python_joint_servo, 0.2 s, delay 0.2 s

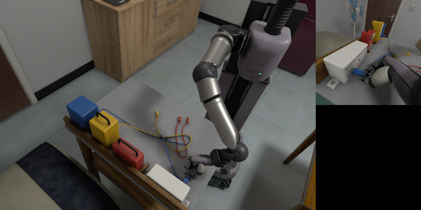R joints 91 13 58 68 61 91 3, 616 -135 38, 59 -16 -79, -28 -96 -1, 0, tips 14 30 104, 14 46 105, 5 37 59, -8 34 53. Torso joints 707. Base. Camera 992 -169 788, -65 -20 -73, -36 93 7
arm.servo_j([1.581, 0.222, 1.015, 1.194, 1.068, 1.589, 0.044])
arm.gripper.move(0.000)
arm.move_thumb(0.014, 0.030, 0.104)
arm.move_index(0.014, 0.046, 0.105)
arm.move_middle(0.005, 0.037, 0.059)
arm.move_ring(-0.008, 0.034, 0.053)
torso.move(0.707)
base.move(0.000, 0.000, 0.000)

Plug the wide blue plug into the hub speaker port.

arm.servo_j([1.573, 0.203, 1.015, 1.157, 1.071, 1.594, 0.043])
arm.move_thumb(0.013, 0.033, 0.103)
arm.move_index(0.015, 0.042, 0.104)
arm.move_middle(0.005, 0.037, 0.055)
arm.move_ring(-0.008, 0.035, 0.050)
